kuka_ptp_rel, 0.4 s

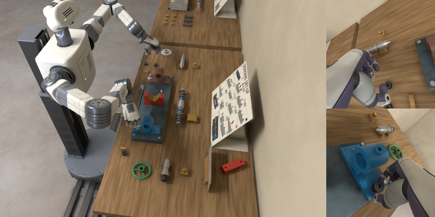R joints 105 36 -118 131 -110 100 -27, 423 -199 66, 0 0 -100, 51 -86 0, 14, tips 14 28 125, 15 68 125, 7 45 70, -10 42 62, -22 41 56. L joints 120 85 -119 138 57 -78 77, 430 342 131, 0 -1 -100, -94 -34 0, 19, tips 17 -23 107, 17 -71 108, 6 -43 75, -10 -40 66, -21 -39 59. Torso joints 639. Base. Camera 689 -1043 1145, -9 67 -74, 99 14 0

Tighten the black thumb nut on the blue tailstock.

R: PTP_REL {A1 0.01, A2 0.03, A3 0.00, A4 0.06, A5 -0.01, A6 0.01, A7 0.03}
R: GRIP(8.9)
R: SET_thumb({thumb_x -18.6, thumb_y 7.2, thumb_z -0.1})
R: SET_index({index_x 16.4, index_y -7.7, index_z -0.2})
L: PTP_REL {A1 0.02, A2 0.01, A3 0.01, A4 0.06, A5 0.00, A6 -0.04, A7 0.02}
L: GRIP(19.3)
